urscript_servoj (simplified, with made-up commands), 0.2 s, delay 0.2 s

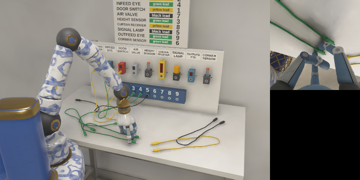R joints 32 22 -30 129 14 28 38, 233 -317 16, -3 -9 -100, -32 -94 10, 29, tips 0 29 102, 17 10 146, -17 9 146. Torso joints 510. Base. Camera -887 -382 781, 91 2 -41, 1 -100 -2
servoj([0.5567, 0.3887, -0.5182, 2.2595, 0.2394, 0.4893, 0.6584])
rq_move(203)
set_thumb([0.000, 0.029, 0.102])
set_index([0.017, 0.010, 0.146])
set_middle([-0.017, 0.009, 0.146])
set_torso([0.510])
set_base([0.000, 0.000, 0.0000])

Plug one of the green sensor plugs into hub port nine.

servoj([0.5551, 0.3888, -0.5185, 2.2587, 0.2390, 0.4903, 0.6598])
rq_move(227)
set_thumb([0.000, 0.028, 0.102])
set_index([0.005, 0.003, 0.142])
set_middle([-0.005, 0.003, 0.142])
